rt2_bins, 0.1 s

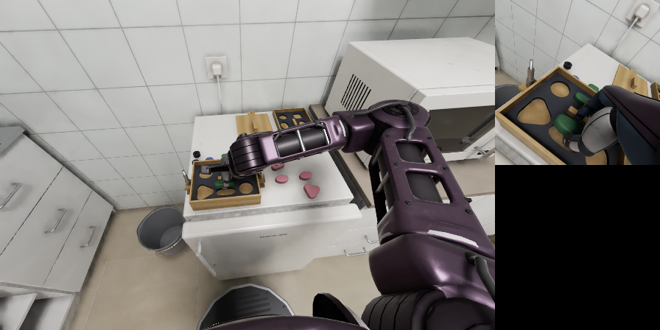R 429 2 85, -13 25 -96, 99 3 -12, 9, tips 13 24 104, 13 53 106, 5 38 53, -9 35 47, -18 35 43. Base. Camera 127 -15 513, 63 -11 -77, -17 -99 0

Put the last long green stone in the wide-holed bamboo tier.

0 128 128 126 128 128 127 255 128 128 128 128 128 128 128 128 128 128 128 128 128 128 128 128 128 128
